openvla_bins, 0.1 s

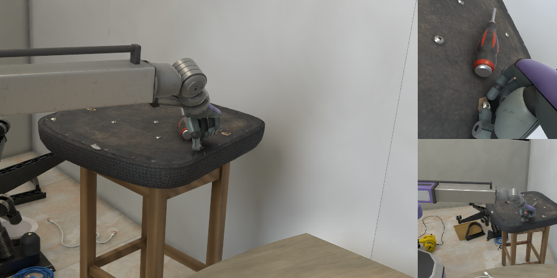R -21 21 1609, 10 94 32, 17 -33 93, 2, tips 18 33 104, 18 63 104, 7 36 87, -8 32 78, -18 33 70. Camera 783, 7 -93 -35

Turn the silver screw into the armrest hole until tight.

128 128 128 128 128 128 4 128 128 128 128 128 128 128 128 128 128 128 128 128 128 128
